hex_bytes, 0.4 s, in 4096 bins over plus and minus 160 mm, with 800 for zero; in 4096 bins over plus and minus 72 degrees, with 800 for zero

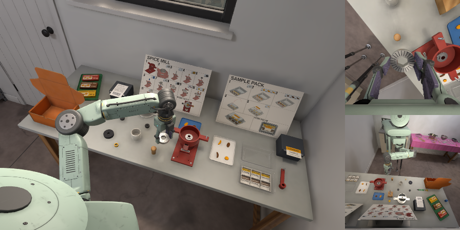R 17 823 596, -1 100 0, 78 1 63, 57. Base. Camera 1004, 5 74 67, 100 -7 0

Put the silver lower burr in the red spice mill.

65CBB68147FD8018139B7800800800
